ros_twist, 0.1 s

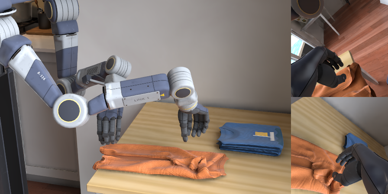R 592 -29 118, 0 0 -100, 18 98 0, 26, tips 15 26 124, 21 67 126, 4 67 125, -12 68 122, -28 69 109. L 335 -64 92, 1 -9 -100, -9 99 -9, 20, tips 15 -29 124, 21 -64 125, 4 -64 125, -12 -65 122, -27 -67 109. Base. Camera 789 -1219 707, -25 90 -36, 96 26 -1

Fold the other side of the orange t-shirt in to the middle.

right_twist: {linear: {x: -0.075, y: -0.026, z: -0.034}, angular: {x: 0.00, y: 0.00, z: 0.00}}
right_gripper: {position: 0.017}
right_thumb: {thumb_x: 0.000, thumb_y: 0.019, thumb_z: 0.000}
right_index: {index_x: 0.000, index_y: -0.030, index_z: 0.000}
right_middle: {middle_x: 0.000, middle_y: -0.024, middle_z: 0.000}
right_ring: {ring_x: 0.000, ring_y: -0.030, ring_z: 0.000}
right_little: {little_x: 0.005, little_y: -0.025, little_z: 0.000}
left_twist: {linear: {x: 0.021, y: -0.040, z: -0.008}, angular: {x: 0.08, y: 0.03, z: 0.09}}
left_gripper: {position: 0.015}
left_thumb: {thumb_x: 0.003, thumb_y: -0.052, thumb_z: -0.010}
left_index: {index_x: 0.000, index_y: 0.025, index_z: -0.005}
left_middle: {middle_x: 0.000, middle_y: 0.000, middle_z: 0.000}
left_ring: {ring_x: 0.000, ring_y: 0.015, ring_z: 0.000}
left_little: {little_x: 0.000, little_y: 0.015, little_z: 0.000}
cmd_vel: {linear: {x: 0.000, y: 0.000}, angular: {z: 0.00}}
